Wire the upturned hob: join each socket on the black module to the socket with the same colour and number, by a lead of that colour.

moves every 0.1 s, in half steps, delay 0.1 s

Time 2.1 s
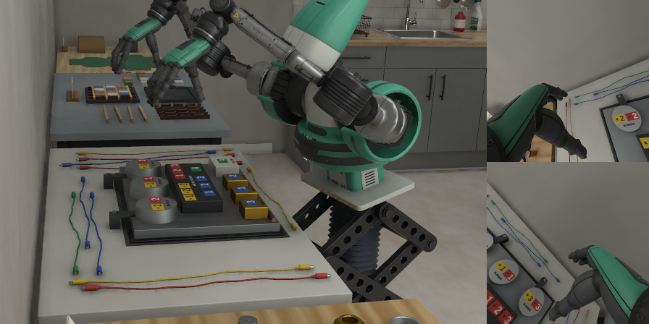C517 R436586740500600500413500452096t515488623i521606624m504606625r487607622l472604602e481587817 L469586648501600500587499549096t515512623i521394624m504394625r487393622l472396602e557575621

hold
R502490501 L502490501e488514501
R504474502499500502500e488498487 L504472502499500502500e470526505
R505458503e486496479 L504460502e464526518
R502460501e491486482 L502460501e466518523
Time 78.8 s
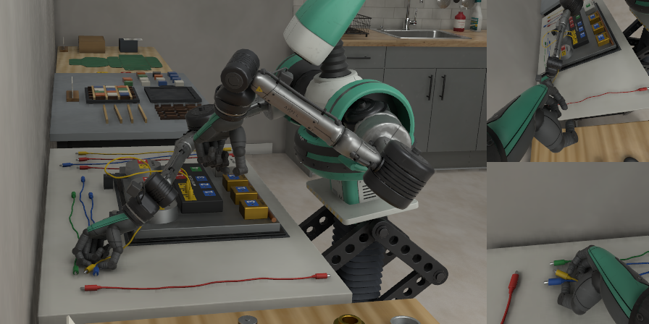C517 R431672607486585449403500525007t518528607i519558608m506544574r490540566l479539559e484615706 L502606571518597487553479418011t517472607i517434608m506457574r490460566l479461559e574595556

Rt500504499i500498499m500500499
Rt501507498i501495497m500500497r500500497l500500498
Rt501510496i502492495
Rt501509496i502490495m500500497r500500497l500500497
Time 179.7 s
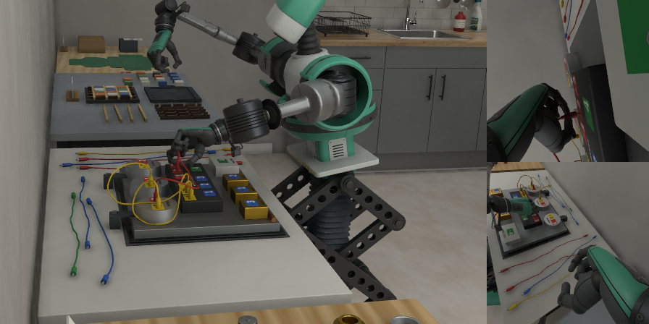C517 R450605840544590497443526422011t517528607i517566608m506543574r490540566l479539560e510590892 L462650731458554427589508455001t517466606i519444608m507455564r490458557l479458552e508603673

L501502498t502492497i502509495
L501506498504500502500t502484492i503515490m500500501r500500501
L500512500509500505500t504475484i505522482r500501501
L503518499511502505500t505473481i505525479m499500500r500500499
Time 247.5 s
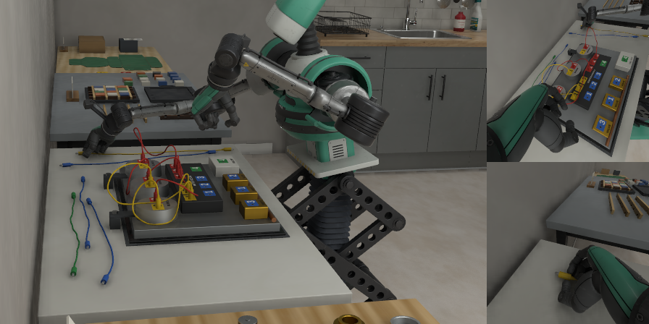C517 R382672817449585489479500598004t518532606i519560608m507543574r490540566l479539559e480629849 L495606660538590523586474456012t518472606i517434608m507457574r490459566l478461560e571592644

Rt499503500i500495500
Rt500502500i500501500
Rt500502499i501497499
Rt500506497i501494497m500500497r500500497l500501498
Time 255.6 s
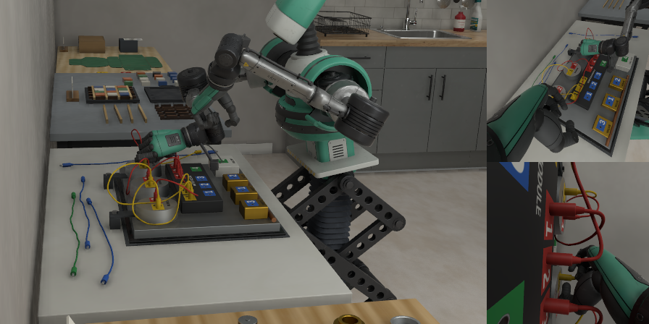C517 R439652743428557540441480422011t517528606i517566608m506543572r490540562l479539557e468612824 L495606660538589523586474456012t518472606i517434608m507457574r490459566l478461560e571592644

R529466479l500500502
R536452473498496499500r500500502e497482474
R536436473495486493500r500500502e495472497
R531426484493474483500e494466530
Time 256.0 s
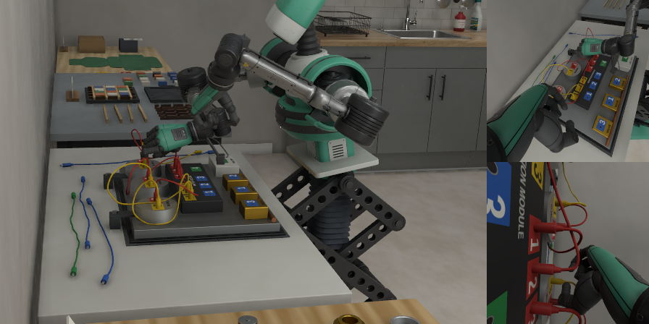C517 R445644738428558537443480420012t517528606i517566608m507544574r490540565l479539559e467608821 L495606660538589523586474456012t518472606i517434608m507457574r490459566l478461560e571592644

R519420512490462475500e495464580
R513420540489452468500
R513432572491446464500
R518444592492444462500
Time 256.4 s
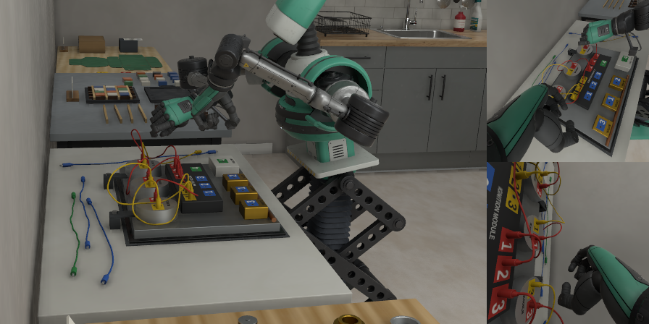C517 R449628741434574512465484408012t517528606i517566608m507544574r490540566l479539560e469601845 L495606660538589523586474456012t518472606i517434608m507457574r490459566l478461560e571592644

R523462601495446462500
R522474599499448462500
R517484598503450463500
R516490600506450462500
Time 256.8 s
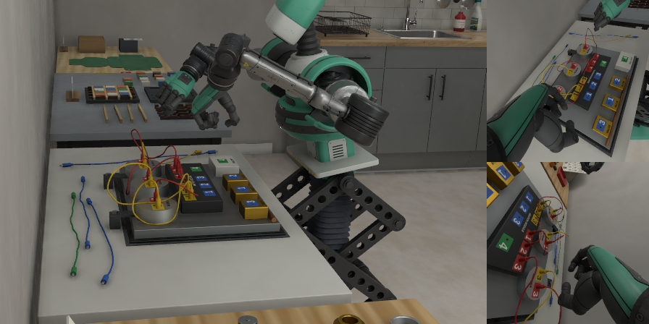C517 R454622761456589490499488401012t517528606i517566608m507544574r490540566l479539560e485596874 L495606661538590523586474456012t518472606i517434608m507457574r490459566l478461560e571592644

R519498604508448462500
R521506609514444460500
R522516612518442460500
R524526611523442463500
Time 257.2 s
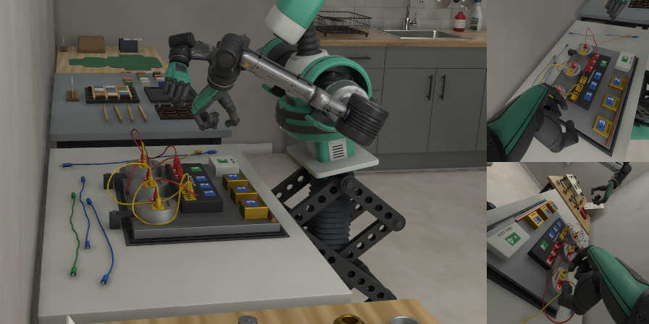C517 R460622783487598486535491407012t517528606i517566608m507544574r490540566l479539560e494597882 L495606661538589523586474456012t518472606i517434608m507457574r490459566l478461560e571592644

R525536609529442465500
R524548607533442465500
R523562601536442469500
R521576591539442473500
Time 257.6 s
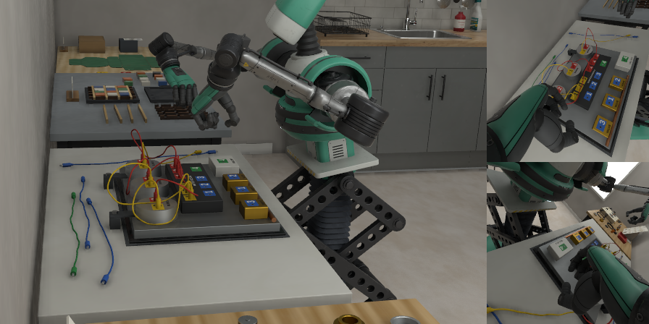C517 R466630806513599506569495427012t517528606i517566608m507544574r490540566l479539560e492600881 L495606660538590523586474456012t518472606i517434608m507457574r490459566l478461560e571592644

R521590578543444477500e473522473
R516600562542446483500e471516469
R512604547538452488500e466506465
R507600530529466492500e472506470
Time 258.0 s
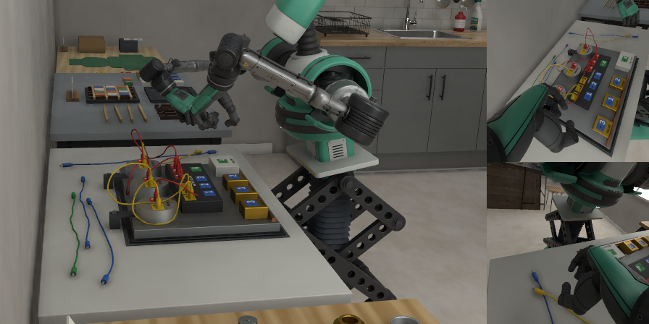C517 R470649823519590539591499459012t517528606i517566608m507544574r490540566l479539560e486603875 L495606660538590523586474456012t518472606i517434608m507457574r490459566l478461560e571592644

R504586518517482497500e480512477
R502562510507492499500
R500538504
R500516500
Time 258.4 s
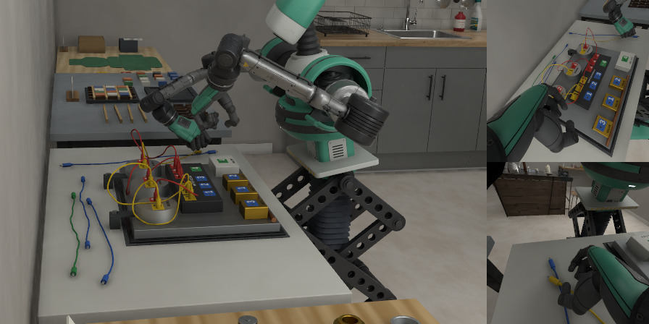C517 R471665826516585551596499471012t517528606i517566608m507544574r490540566l479539560e484605871 L495606660538589523586474456012t518472606i517434608m507457574r490459566l478461560e571592644

hold
hold
hold
R501500503
R502502505500504500500
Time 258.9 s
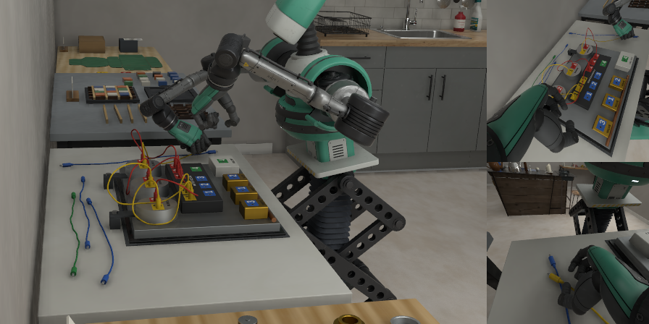C517 R471666826515585550596500471012t517528606i517566608m507544574r490540566l479539560e484605871 L495606660538589523586474456012t518472606i517434608m507457574r490459566l478461560e571592644

R503504508500506500500
R503504508500508500500
R503504508500508500500
R503504508500508500500
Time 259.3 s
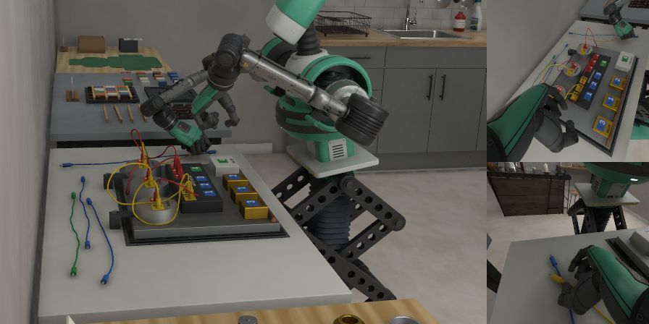C517 R471667828518585550594500467012t517528606i517566608m507544574r490540566l479539560e485606873 L495606660538589523586474456012t518472606i517434608m507457574r490459566l478461560e571592644

R502504510502508501500
R502504510502508501500
R503504508500508500500
R503504508500508500500
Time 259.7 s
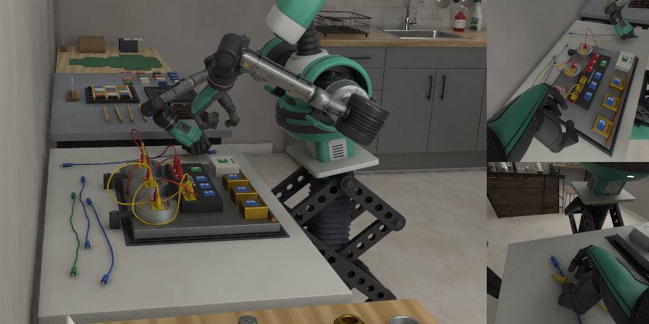C517 R472668830520585549592500461012t517528606i517566608m507544574r490540566l479539560e487605875 L495606660538589523586474456012t518472606i517434608m507457574r490459566l478461560e571592644

R503504508500508500500
R503504508500508500500
R503504508500508500500
R502506505
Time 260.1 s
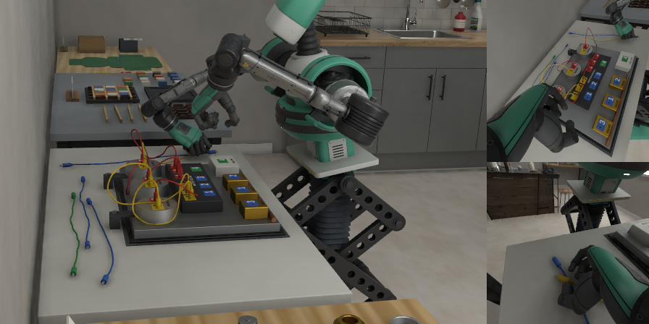C517 R473669831523585548590500456012t517528606i517566608m507544574r490540566l479539560e488605876 L495606660538589523586474456012t518472606i517434608m507457574r490459566l478461560e571592644

R501510503
R500512500
R498510499
R500510500
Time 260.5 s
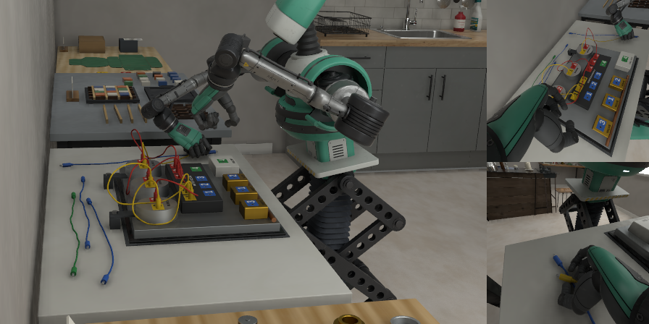C517 R473671832524585548589500455012t517528606i517566608m507544574r490540566l479539560e488606876 L495606660538589523586474456012t518472606i517434608m507457574r490459566l478461560e571592644

R500510500
R500498500
Rt500500501i500500501
hold
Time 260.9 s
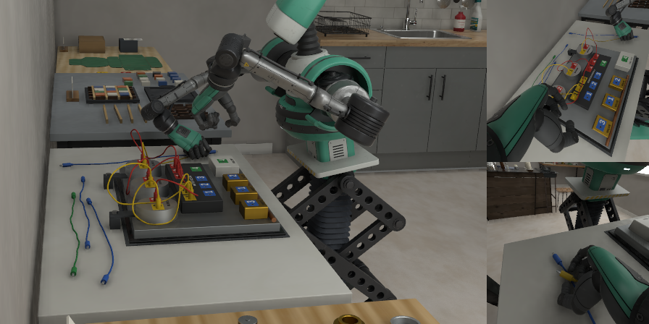C517 R473671832524585548589500455011t517528606i517566607m507544574r490540566l479539560e488606876 L495606660538590523586474456012t518472606i517434608m507457574r490459566l478461560e571592644

hold
hold
hold
R502502501
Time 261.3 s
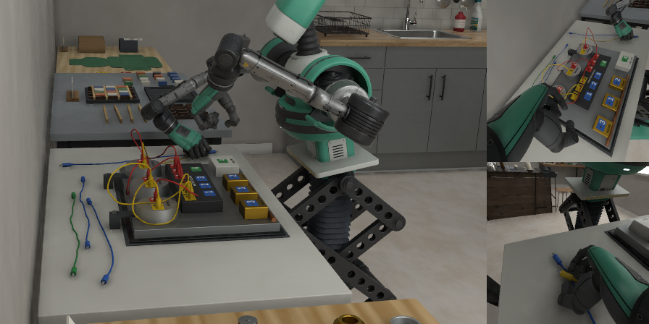C517 R473671832524585548589500455011t517528607i518566608m507544574r490540566l479539560e488606876 L495606660538589523586474456012t518472606i517434608m507457574r490459566l478461560e571592644

Rt500503500i500497500
Rt500505500i500495500
R500502500
Ri501495500
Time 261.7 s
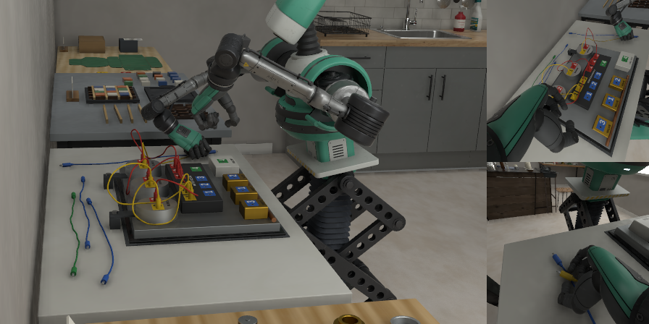C517 R473671832524585548589500455007t518531607i518563608m507544574r490540566l479539560e488606876 L495606660538590523586474456012t518472606i517434608m507457574r490459566l478461560e571592644

Ri501495500
Rt500502500i501495500
Ri500495500
Rt500500499i500499499
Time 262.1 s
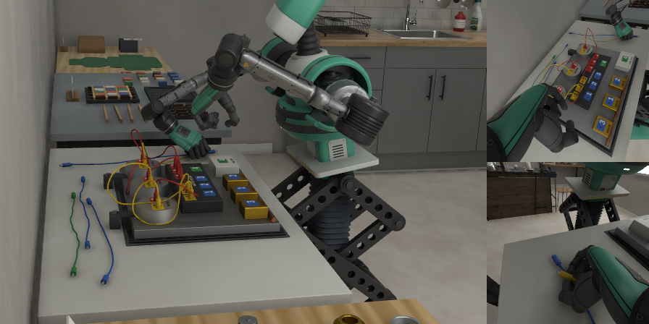C517 R473671832524585548589500455002t518533607i519558608m507544574r490540566l479539560e488606876 L495606660538589523586474456012t518472606i517434608m507457574r490459566l478461560e571592644

Rt500504498i501495498m500500499r500501498l500500499
Rt500508496i501492496m500500497r500500497l501500497
Rt500506497i501494497
Rt500505498m500500497r500500497
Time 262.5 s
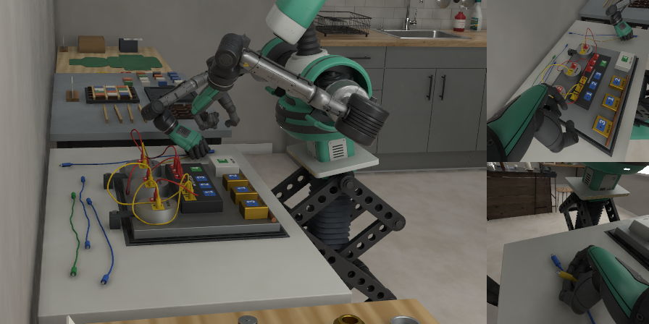C517 R473672832524585548589500455001t518534606i519556607m507544572r490540564l479539558e488606876 L495606660538589523586474456012t518472606i517434608m507457574r490459566l478461560e571592644

Rt501504499i501496499m500500497r500500497l501500497
Rt500503499m500500497
Rm500500497r500500497
Rt500505498i500495498m500500497r500500497l500500498
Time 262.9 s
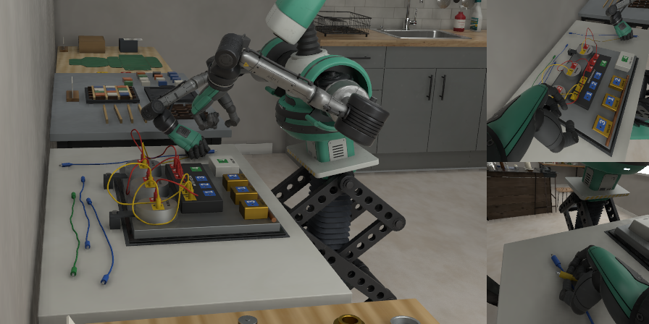C517 R473672832524585548589500455001t518534606i519556608m507544569r491540561l480539555e488606876 L495606660538589523586474456012t518472606i517434608m507457574r490459566l478461560e571592644

R502498501t501506498i501494497m500500497
R502484501t501507497i501493496m500500497r499501498l500501498
R501462498497500501500i501493497m500500497
R500430491495502502500t501504498i501496498m500501498
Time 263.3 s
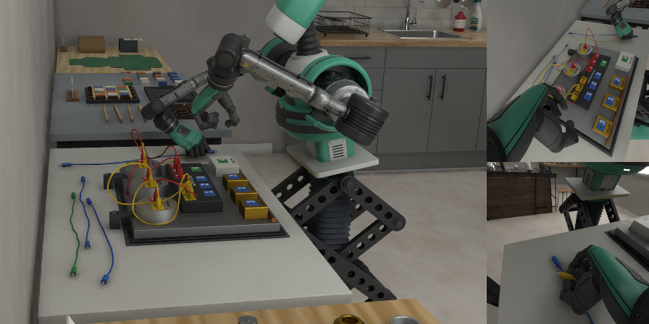C517 R473669832524585547589500455001t517534606i519556608m507544565r490540558l479540553e489605877 L495606660538589523586474456012t518472606i517434608m507457574r490459566l478461560e571592644

R502402483491502504500r500501499l500501499
R504386471482504509500i501495497r500502499
R505384455473508513500t501506498i501494497
R504390435469510516500i501493496l500501499e505468507
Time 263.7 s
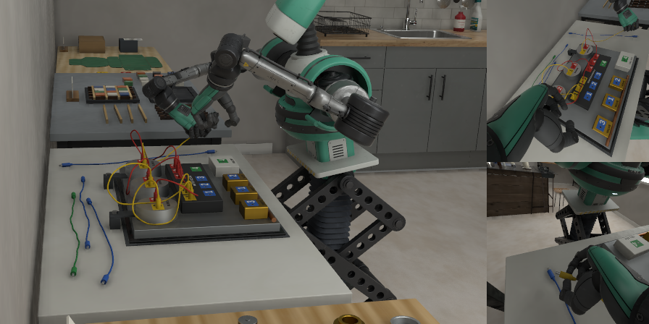C517 R473649826520590538588501452001t518534606i519556608m507545563r490542557l479541552e492599881 L495606660538589523586474456012t518472606i517434608m507457574r490459566l478461560e571592644

R504400417467510517500t500507497r500501499e495472497
R506412404467508517500t500508496i501492496m500500499e484478487
R507426394466508519500t501509495i501491495e478484482
R504440386466510519500t501509496e472488475
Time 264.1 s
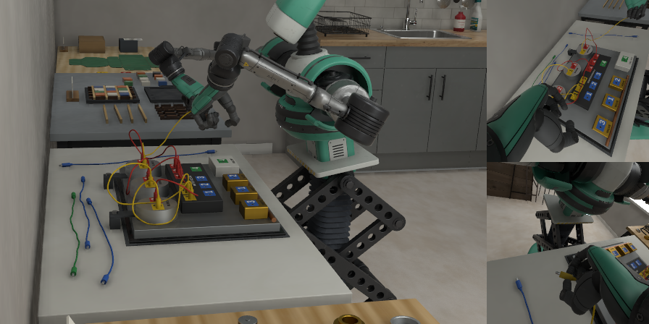C517 R473629808509599515585500447001t517535606i519556608m507545563r490543556l478542551e489594878 L495606660538589523586474456012t518472606i517434608m507457574r490459566l478461560e571592644

R505452379466510519500e470490471
R504462377467510521500
R506472373467510521500
R504480372467510521500
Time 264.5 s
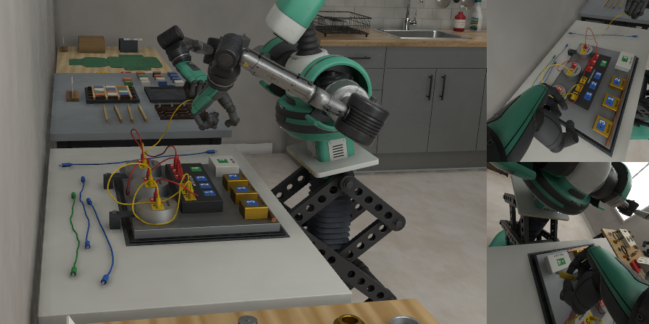C517 R474620781494599491581500441000t517535606i519556608m507545562r490543556l478542551e482593871 L495606661538589523586474456012t518472606i517434608m507457574r490459566l478461560e571592644

R503488371466510523500e465498451
R503494369468510524500e465498446
R503500369468510524500e465502442
R503508371468510524500e467504436
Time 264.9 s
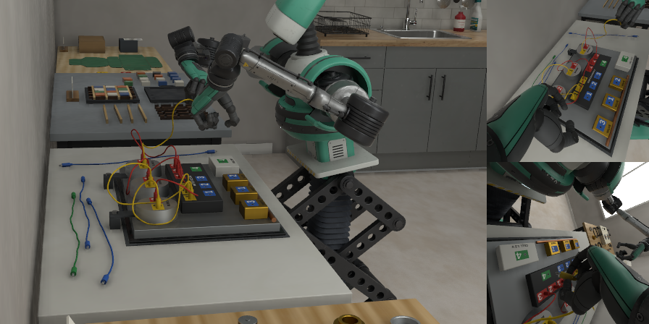C517 R474617753477593471577499436000t517535606i519556608m507545562r490543556l478542551e474592859 L495606660538590523586474456012t518472606i517434608m507457574r490459566l478461560e571592644

R500516372469510527500e469506433
R500524372469510527500e472510427
R498534376469508527500e475516425
R494548383470508528500
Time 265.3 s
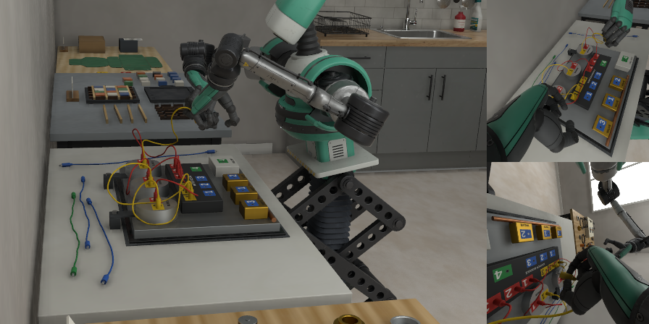C517 R474621726459579455572498431000t517535606i519556608m507545562r490543556l478542551e468594843 L495606660538590523586474456012t518472606i517434608m507457574r490459566l478461560e571592644

R493562391471508526500
R492568413479506519500
R491568439487504512500
R489556465492502507500
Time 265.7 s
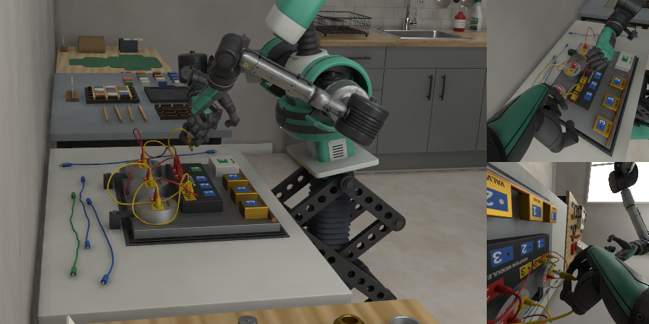C517 R471633705446564445569497428000t517535606i519556608m507545562r490543556l478542551e466604829 L495606660538589523586474456012t518472606i517434608m507457574r490459566l478461560e571592644

R493542483
R496522494t502507497i502493496
Rt502505499i501495498
Rt502504499i501496498m500500501
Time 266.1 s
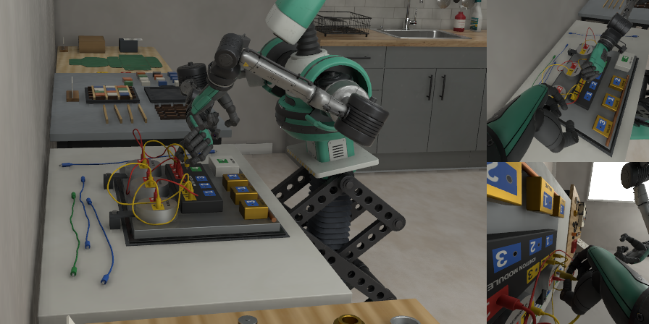C517 R470640701444561444569496427001t517535606i519556608m507545562r490543556l478542551e467608828 L495606660538590523586474456012t518472606i517434608m507457574r490459566l478461560e571592644

Rt501504499l500500501
Rr500500501
Rm500500501
R500502500
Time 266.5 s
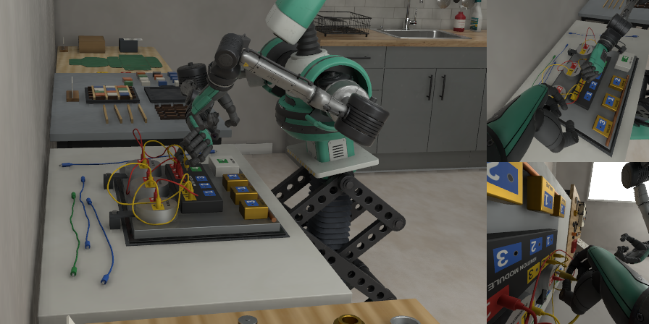C517 R470640701444561444569496427001t518534607i519556608m507545563r490543557l478542552e467608828 L495606660538589523586474456012t518472606i517434608m507457574r490459566l478461560e571592644

R498512499498500504500
R495524497497500510500
R495532497496500512500
R495534497495500511500
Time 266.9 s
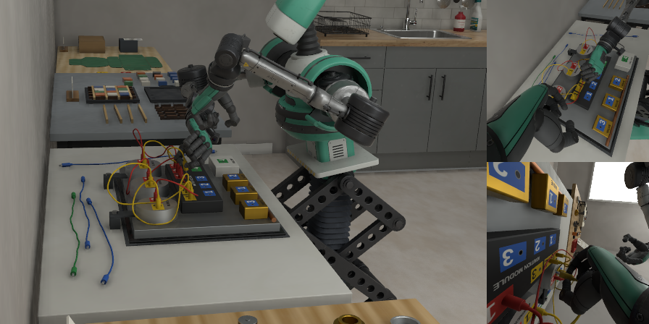C517 R469643701441558443569498427001t518534607i519556608m507545564r490543557l478542552e468612828 L495606660538589523586474456012t518472606i517434608m507457574r490459566l478461560e571592644

R496532498
R498526499
R499516497
R497508496
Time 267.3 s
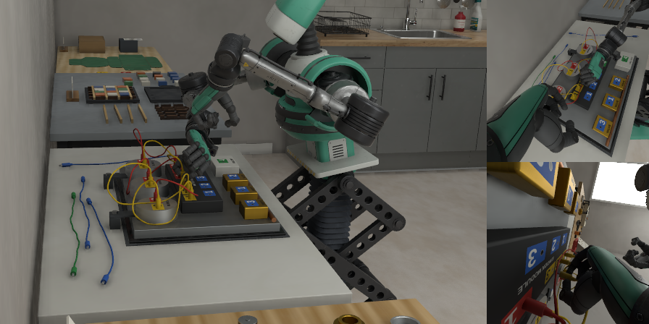C517 R468649700439555442569499427001t518534607i519556608m507545564r490543557l478542552e469616828 L495606660538589523586474456012t518472606i517434608m507457574r490459566l478461560e571592644

R497502492
R504498488
R512498495
R517498506
